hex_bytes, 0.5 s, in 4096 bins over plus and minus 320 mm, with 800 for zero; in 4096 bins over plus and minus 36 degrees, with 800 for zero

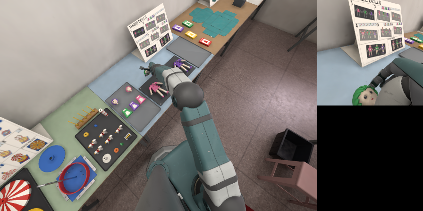R -90 698 593, -47 87 11, 23 0 97, 26, tips 15 18 124, 15 73 125, 7 44 63. Base. Head 53 66. Camera 1601, 0 91 41, 100 0 0

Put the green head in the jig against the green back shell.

7FF7FC80080E800805E34800800800800800800800800800A7B802813800800
